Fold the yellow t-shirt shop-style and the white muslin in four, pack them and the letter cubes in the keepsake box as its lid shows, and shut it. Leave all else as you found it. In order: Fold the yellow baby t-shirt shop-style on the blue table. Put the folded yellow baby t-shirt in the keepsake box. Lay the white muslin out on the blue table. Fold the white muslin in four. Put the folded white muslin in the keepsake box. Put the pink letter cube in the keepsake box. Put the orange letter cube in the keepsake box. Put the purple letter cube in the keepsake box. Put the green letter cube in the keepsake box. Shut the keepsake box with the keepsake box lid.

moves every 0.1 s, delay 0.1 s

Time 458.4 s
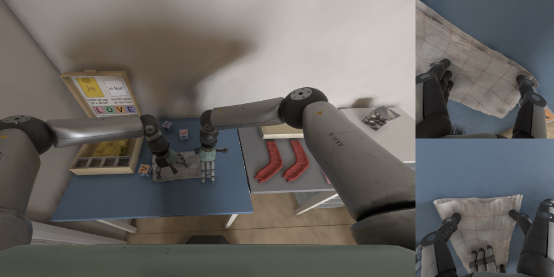C552 R501676345493600498512499401091t500445645i523599632m500553647r477603629e563563320 L460674336506600504416507446123t500571645i523430647m500430646r477430646e397570302 E500552

R509502499 L502499496
R509502499 L501499496
R508502499 L501500497
R508502498t500501500 L501500497
R508502498 L501499496
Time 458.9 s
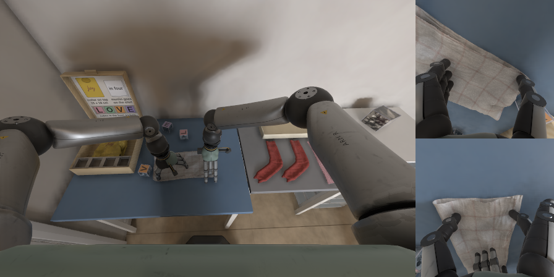C552 R505676345493600498512499401091t500444645i523599632m500553647r477603629e566562320 L461674334506600504416507446123t500571645i523430647m500430646r477430646e397571302 E500552

R509502499 L502499496
R509502499t500502500 L502499496
R508502499m500499499 L502499496
R508502499 L501499496
R508502499 L501499496
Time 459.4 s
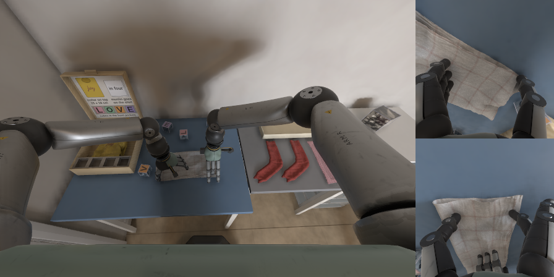C552 R508676346493600498512499401090t500445645i523599632m500552646r477603629e568562320 L461674332506600504416507446123t500571645i523430647m500430646r477430646e397571301 E500552

R508501499m500501500 L501499496
R508501499 L502499496
R508502498t500502501 L502499497
R508502498 L502499496
R507501499
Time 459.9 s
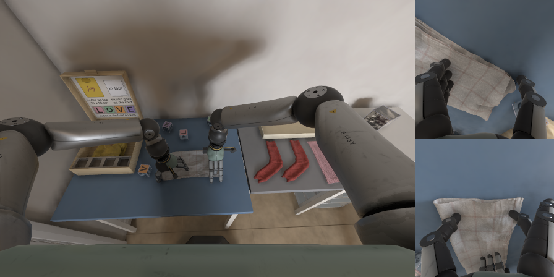C552 R511676346493600498512499401091t500445645i523599632m500553646r477603629e571562319 L461674331506600504416507446123t500571645i523430647m500430646r477430646e396571301 E500552

R506502499 L501499498
hold
R503502498t500502500
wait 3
L501500499
hold
hold
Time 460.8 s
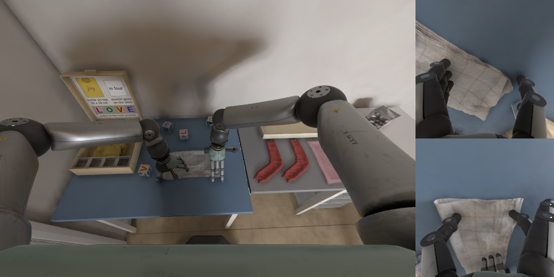C552 R512676346493600498512499401090t500445645i523599632m500553646r477603629e572562319 L461674330506600504416507446123t500571645i523430647m500430646r477430646e396571301 E500552

hold
R502492498 L501489499
R503482498 L502479500500501500500t500498500i500502500m500502500r500502500
R504478499t500501500 L505479502500504501500i500501500m500501500r500501500
R508480498t500499500 L508483504499507502500t500494501i500503501m500503501r500503501e512488511
R514482497 L513486508498508502500t500498500i500502500m500503500r500503500
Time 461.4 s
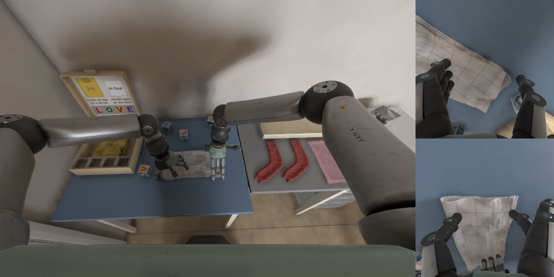C553 R513669346493600497512498401089t500447645i523599632m500553646r477603629e575557319 L463667331505600503414506450120t500569645i523432647m500432647r477432647e398567303 E500552

R519483497 L517488512498509503500t500496500i500506500m500506500r500506500
R520485497 L519490513499509503500t500494500i500504500m500504500r500504500
R520485496 L519492513499509503500t500496500i500505500m500505500r500505500e527489516
R519485495 L516494511500508502500t500495500i500504500m500504500r500504500e524491513
R518484496 L514495510500508501500t500493499i500505500m500506500r500506500e519495509
